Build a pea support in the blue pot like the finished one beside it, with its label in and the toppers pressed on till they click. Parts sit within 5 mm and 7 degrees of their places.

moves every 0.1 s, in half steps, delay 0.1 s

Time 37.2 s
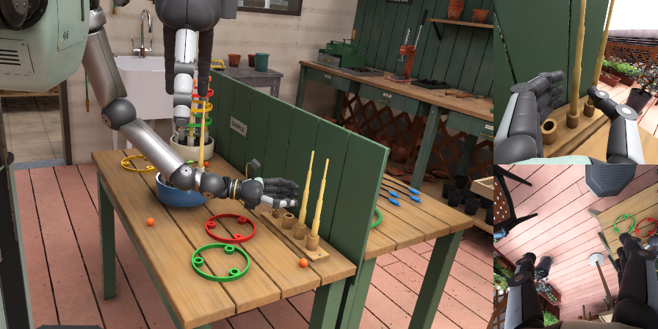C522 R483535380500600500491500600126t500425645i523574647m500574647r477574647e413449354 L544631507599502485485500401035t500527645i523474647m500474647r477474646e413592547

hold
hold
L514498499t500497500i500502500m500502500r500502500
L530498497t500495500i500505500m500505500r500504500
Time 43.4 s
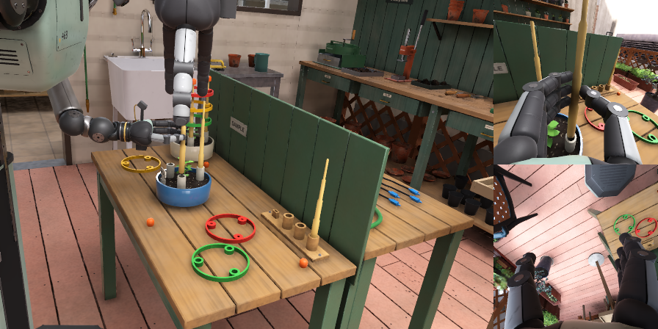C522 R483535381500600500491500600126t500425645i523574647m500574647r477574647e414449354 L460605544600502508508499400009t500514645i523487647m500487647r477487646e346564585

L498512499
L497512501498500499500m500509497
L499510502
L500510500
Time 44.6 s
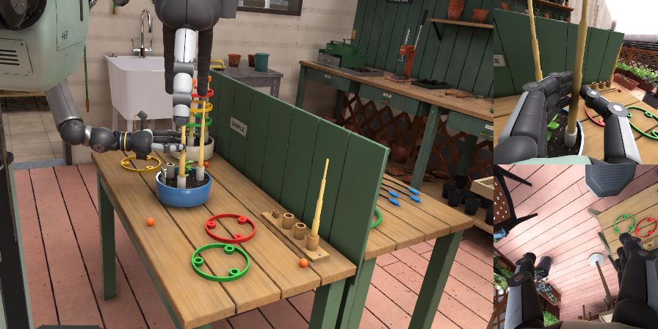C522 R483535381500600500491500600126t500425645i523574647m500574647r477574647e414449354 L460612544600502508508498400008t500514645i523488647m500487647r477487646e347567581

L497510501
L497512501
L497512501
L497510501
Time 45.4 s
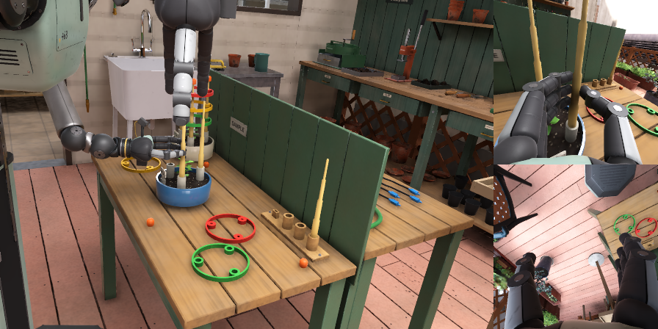C522 R483535381500600500491500600126t500425645i523574647m500574647r477574647e414449354 L460617544600502508508498400008t500514645i523488647m500487647r477487646e347569579

L497508501t500489496i500509497m500510496
L499504502
L497498501
hold
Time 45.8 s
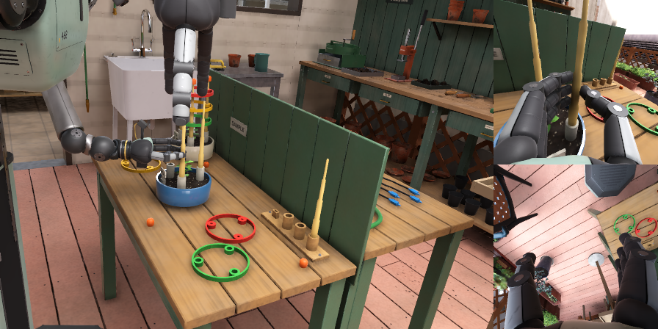C522 R483535380500600500491500600126t500425645i523574647m500574647r477574647e414449354 L460619544600501508508498400009t500514645i523488647m500488647r477487646e347570578

hold
hold
hold
hold
Lt500492497i500505498m500506498r500504499
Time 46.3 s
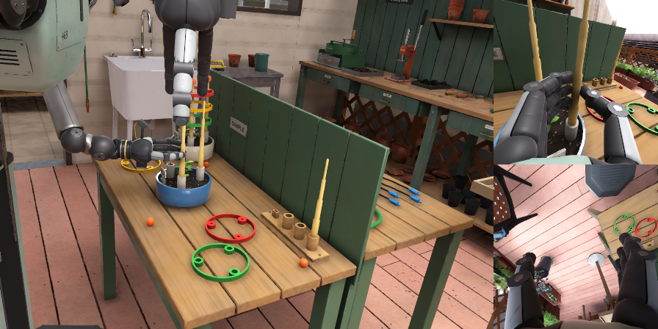C522 R483535381500600500491500600126t500425645i523574647m500574647r477574647e414449354 L460618544600502508508498400009t500514645i523488647m500488647r477487646e347570578

L499500502t500498500i500501500m500501500r500501500
Lt500501500i500499500m500499500r500499500
hold
Lt500501500i500499500m500499500r500499500
Lr500499500
Lt500504500i500496500m500496500r500496500
Lt500508499i500492500m500493500r500493500
Lt500510499i500490499m500490499r500490500
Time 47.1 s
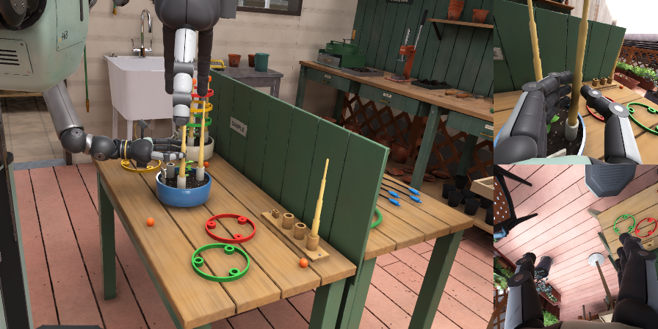C522 R483535381500600500491500600126t500425645i523574647m500574647r477574647e414449354 L460619544600502508508498400014t500517646i523486647m500485647r477484647e347570578

Li500492499
Lr500496500
hold
L491498499
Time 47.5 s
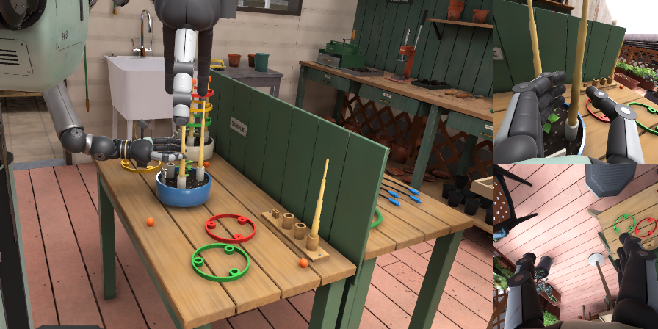C522 R483535381500600500491500600126t500425645i523574647m500574647r477574647e414449354 L460619544600502508508498400032t500526645i523476646m500476646r477475647e347570578

L473498498
L456498495
L458498489502500501500
L472496474503500499500t500501500i500499500m500499500r500499500
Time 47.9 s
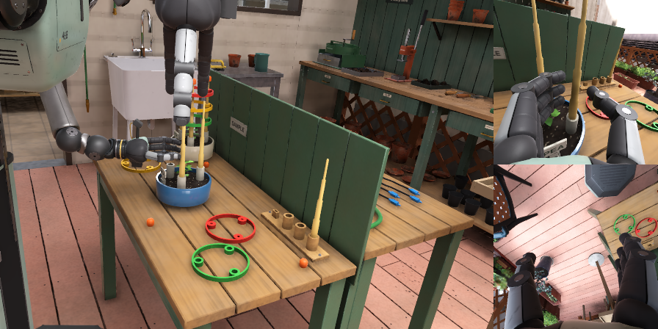C522 R483535381500600500491500600126t500425645i523574647m500574647r477574647e414449354 L455618543600502508508498400034t500527645i523475646m500475646r477475647e344568578

L487496448503502499500
L507498427504506500500
L541504424503508499500
L572512431501510498500
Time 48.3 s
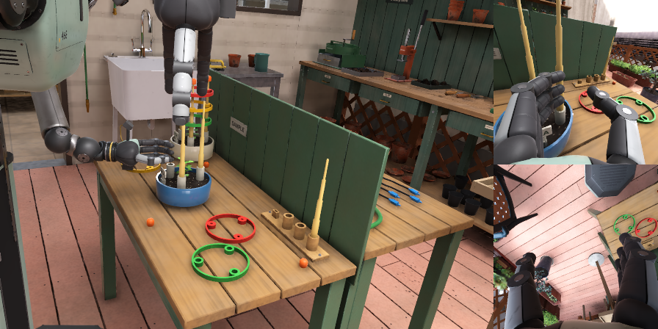C522 R483535381500600500491500600126t500425645i523574647m500574647r477574647e414449354 L452618533600502506506500400035t500527645i523475646m500475646r477474647e343570573

L590514447500510500500e561550476
L596516460499510502500e569546483
L598518468499510502500e569542483
L602518470499508502500e572540478
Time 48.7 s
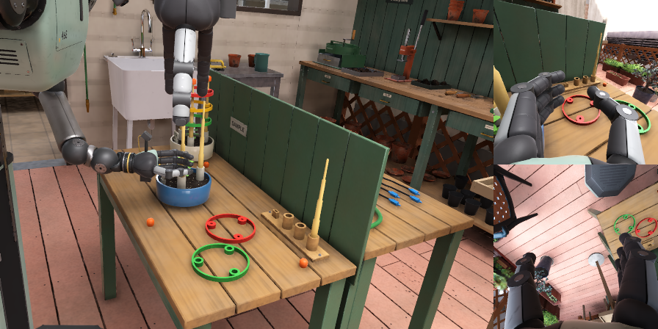C522 R483535380500600500491500600126t500425645i523574647m500574647r477574647e414449354 L470621520600501500500501400035t500528645i523475646m500474646r477474647e354581567

L600516474499508502500
L600514474500508500500
L601514472500506500500
L601514472499506502500
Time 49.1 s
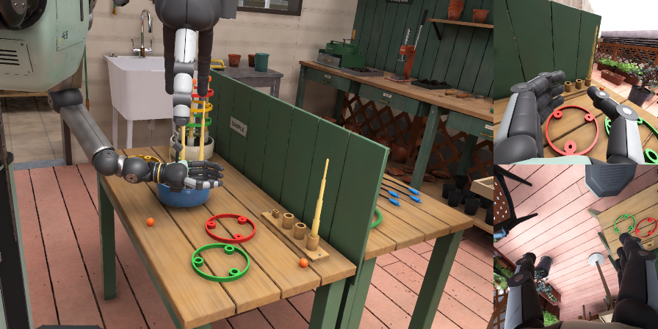C522 R483535380500600500491500600126t500425645i523574647m500574647r477574647e414449354 L493625513600501494494500400035t500528645i523475646m500474646r477474647e370589561

L604512471499506502500e586520470
L602510470499506502500e590514468
L601510468499506502500e589510460
L598510468500506500500e588504455
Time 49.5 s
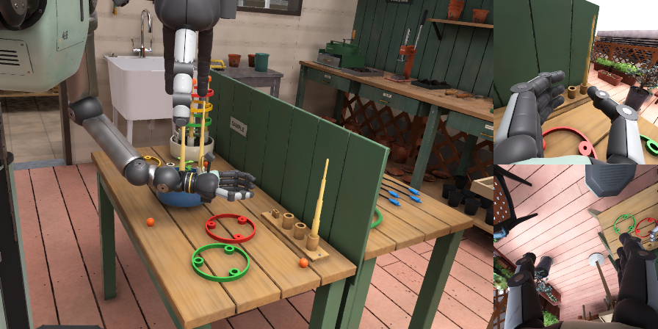C522 R483535380500600500491500600126t500425645i523574647m500574647r477574647e413449354 L516628506599502490490500401035t500528645i523475646m500474646r477474647e388594553

L600508466e593500451
L598504465500504500500
L588502466
L578502472
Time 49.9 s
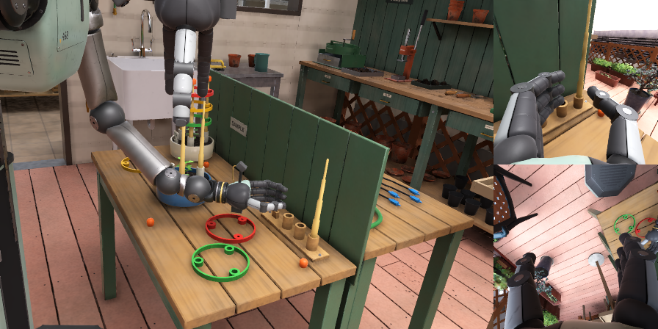C522 R483535380500600500491500600126t500425645i523574647m500574647r477574647e413449354 L537630499599501486486500401035t500528645i523475646m500474646r477474647e408594542

L554500481500502500500
L534498490
L514498497
hold
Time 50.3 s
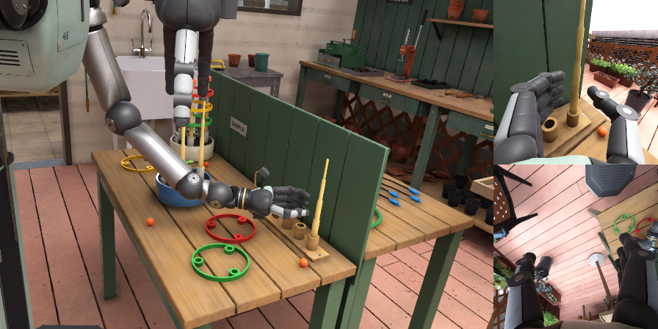C522 R484535380500600500491500600126t500425645i523574647m500574647r477574647e413449354 L551631494599501485485500401035t500528645i523475646m500474646r477474647e420591533

hold
L498498503
hold
hold
hold
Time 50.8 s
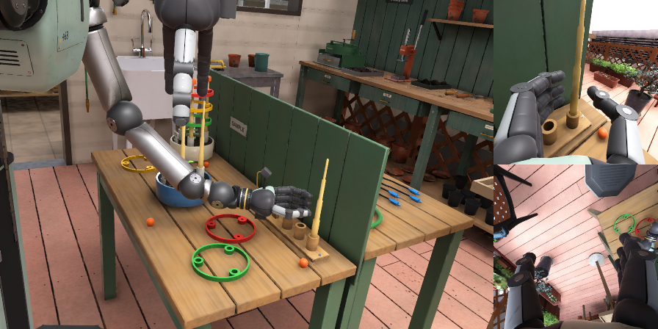C522 R483535380500600500491500600126t500425645i523574647m500574647r477574647e413449354 L551631494599501485485500401035t500528645i523475646m500474646r477474647e421590533

hold
L514498499t500498500i500502500m500502500r500503500
L530498497t500495500i500504500m500504500r500505500
L534496497t500499500i500500501m500500501r500501500
L527498498t500495499i500502500m500502500r500502499
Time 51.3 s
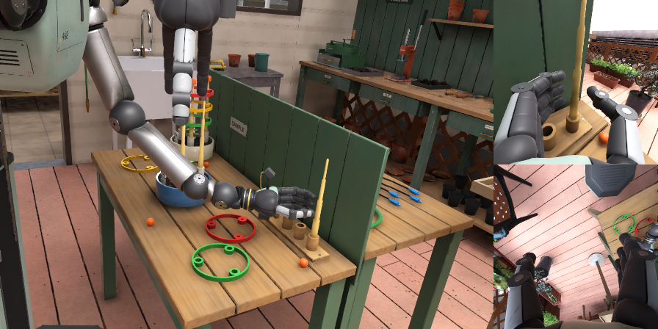C522 R483535380500600500491500600126t500425645i523574647m500574647r477574647e413449354 L555631494599501485485500401032t500526645i523476646m500476646r477477647e424589531

L514498499t500499500i500501500m500501500r500501500
Lt500498500
Lt500494498i500504499m500504499r500504499
Lt500498500i500503500m500503500r500502500
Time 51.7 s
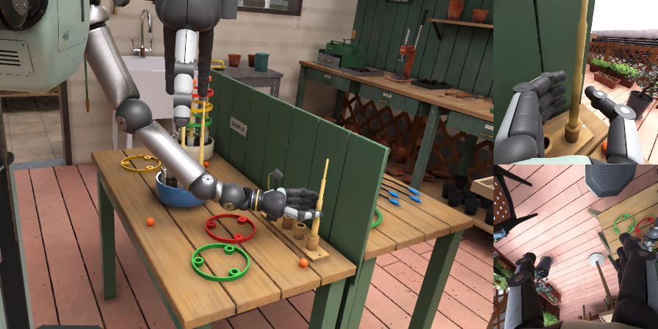C522 R484535380500600500491500600126t500425645i523574647m500574647r477574647e413449354 L559631493599501485485500401029t500524645i523477647m500477647r477478647e429587528

Lt500496500i500505500m500505500r500504500
Lt500498501r500504500
Lt500497501i500505500m500504500r500504500
Lt500496500i500505500m500505500r500504500
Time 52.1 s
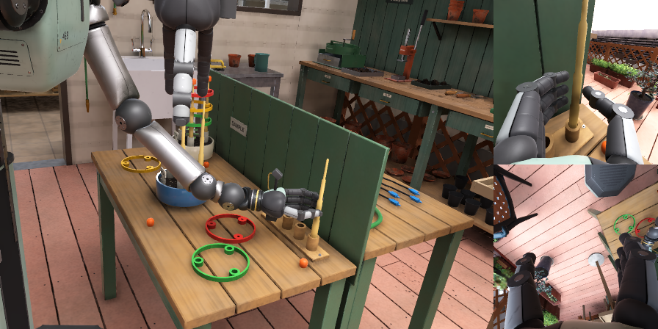C522 R483535380500600500491500600126t500425645i523574647m500574647r477574647e413449354 L559631493599501485485500401020t500520644i523482646m500482646r477482646e428587528

Lt500496500i500505500r500504500
Lt500495500i500505500m500505500r500504500
Li500505500m500505500r500504500
Lt500501500i500501500m500505500r500501500
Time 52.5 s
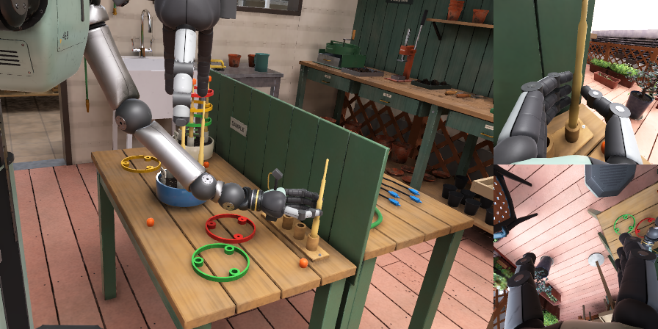C522 R483535380500600500491500600126t500425645i523574647m500574647r477574647e413449354 L559631493599501485485500401012t500516645i523487647m500486647r477486646e428587528

Lt500496498i500502499m500501499r500501499
Lt500490496i500504498m500503498r500503498
Lt500486494i500506497m500505497r500505498
hold
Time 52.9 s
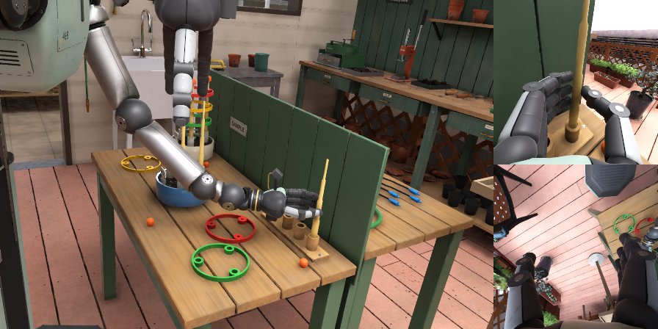C522 R483535380500600500491500600126t500425645i523574647m500574647r477574647e413449354 L559631493599501485485500401010t500515645i523488647m500488646r477487646e428587528

Lt500488495i500507497r500506498
Lm500506498
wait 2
L499478502
L499458502
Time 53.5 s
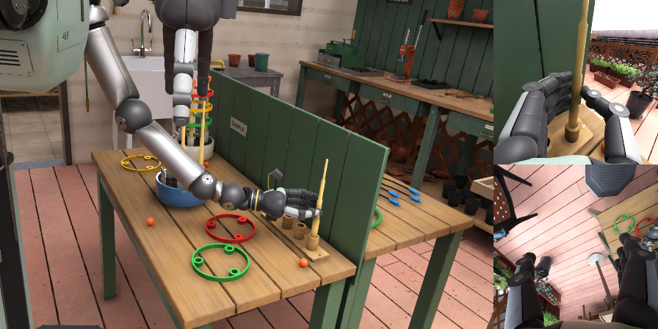C522 R483535380500600500491500600126t500425645i523574647m500574647r477574647e413449354 L559631493599501485485500401009t500514644i523488646m500488646r477487646e428587528

L497446501e488506535
L495440501e488504535
L484440504501496498500
L465446507502492497500
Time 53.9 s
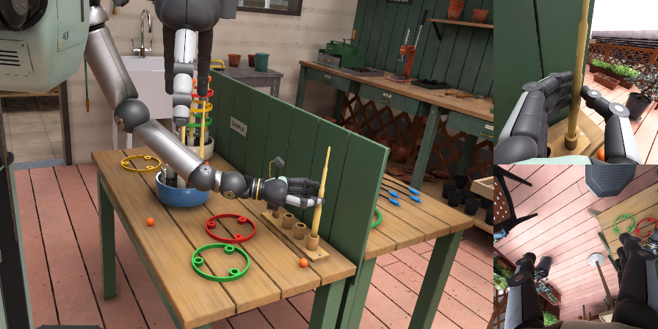C522 R483535380500600500491500600126t500425645i523574647m500574647r477574647e413449354 L559621493599501485485500401009t500514644i523488646m500488646r477487646e425589535

L434458512503490495500
L408466517501488494500
L393476519500486496500e417520522
L390482520500486496500e417514522
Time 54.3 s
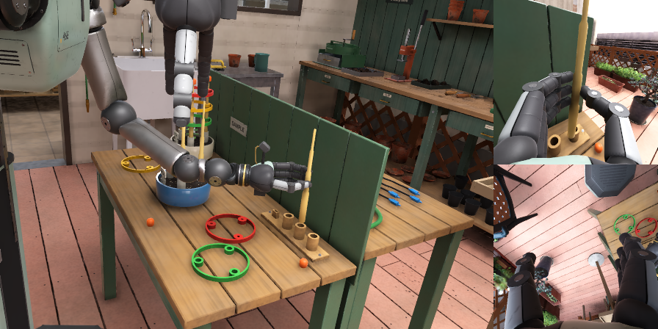C522 R484535380500600500491500600126t500425645i523574647m500574647r477574647e413449354 L546611495600499492492502400009t500514644i523488646m500488646r477487646e412593540

L389486522500488496500
L390488525500488496500
L393488527499488497500
L392488528498488499500e418496516
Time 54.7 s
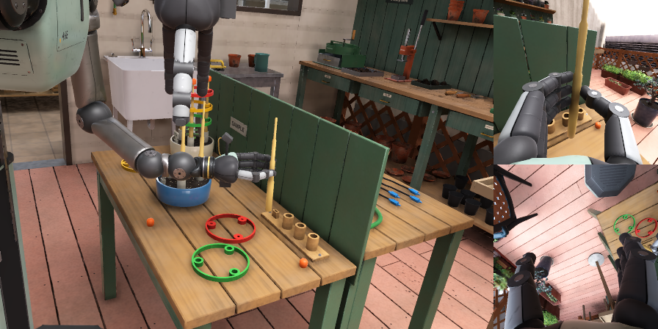C522 R483535380500600500491500600126t500425645i523574647m500574647r477574647e413449354 L522608500600497501501503400009t500514644i523488646m500488646r477487646e393595545

L391486530498486499500e421492518
L392486533498486499500
L396488538498488499500
L395486542498488499500
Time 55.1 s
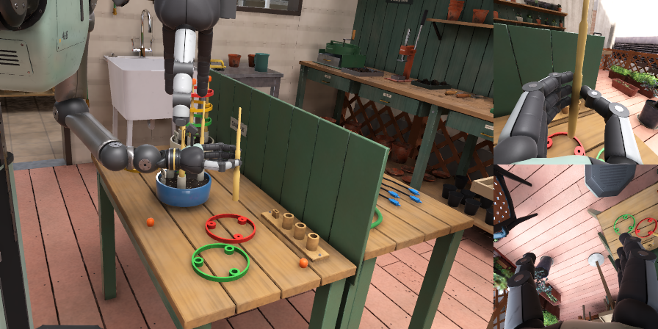C522 R483535380500600500491500600126t500425645i523574647m500574647r477574647e413449354 L499605506599497511511501401009t500514644i523488646m500488646r477487646e375593549

L398484546497486501500
L402484551497486501500e428468522
L403484556497486501500e433462530
L408484559497486501500e438460530
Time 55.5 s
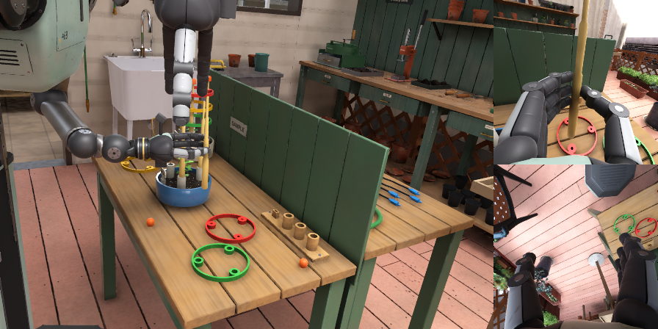C522 R483535380500600500491500600126t500425645i523574647m500574647r477574647e414449354 L477602516598499520520500402009t500514644i523488646m500488646r477487646e357587554

L410484567497484501500e438456533
L417484576497484501500e441450532
L424486583499484502500t500489496i500506498m500507497e433442523
L433490588499484502500e437442523
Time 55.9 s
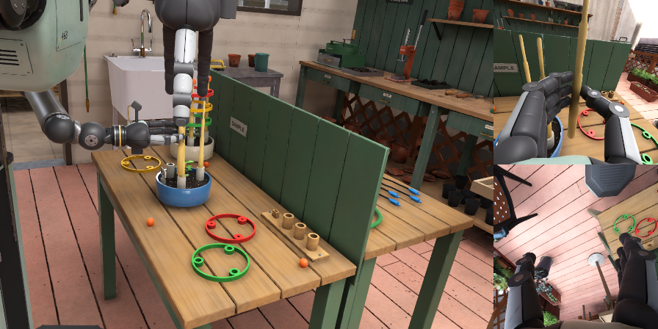C522 R483535380500600500491500600126t500425645i523574647m500574647r477574647e414449354 L458598530595501530530498405009t500514644i523488646m500488646r477487646e344577562

L444496593499484502500e457450528
L457504598500484500500e461454518
L477516596500484500500e476470509
L493526585502486501500
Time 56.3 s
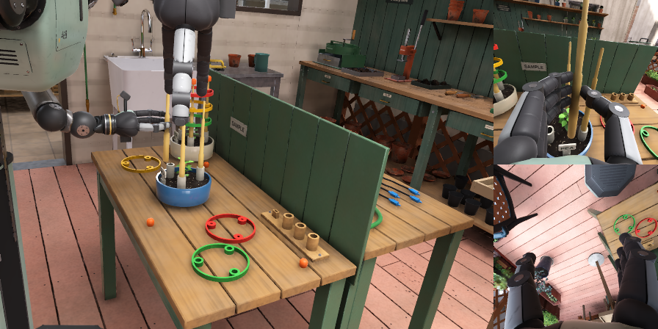C522 R483535380500600500491500600126t500425645i523574647m500574647r477574647e414449354 L446597551591502541541498409009t500514644i523488646m500488646r477487646e333565568

L507526558503490499500
L514522532501494498500
L511514513500496500500
L506508506
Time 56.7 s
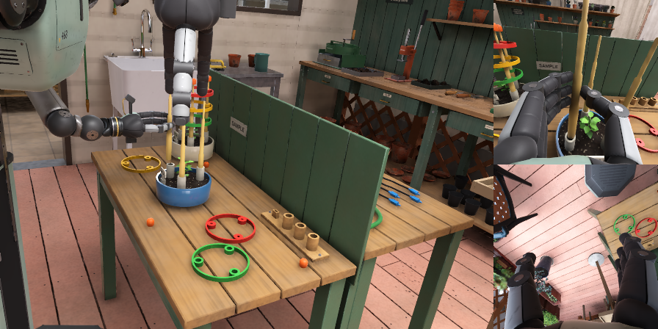C522 R483535381500600500491500600126t500425645i523574647m500574647r477574647e414449354 L447603564588501547547499412009t500514644i523488646m500488646r477487646e334565569

L501502503
L499500502
hold
hold
hold
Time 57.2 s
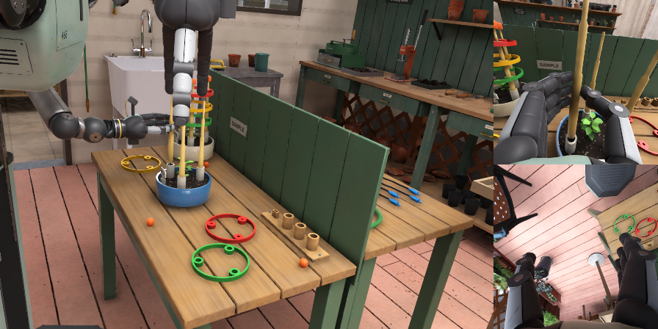C522 R483535381500600500491500600126t500425645i523574647m500574647r477574647e414449354 L448604565588502548548499412009t500514644i523488646m500488646r477487646e334566568

hold
L498500499
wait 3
L497502501
L497506501
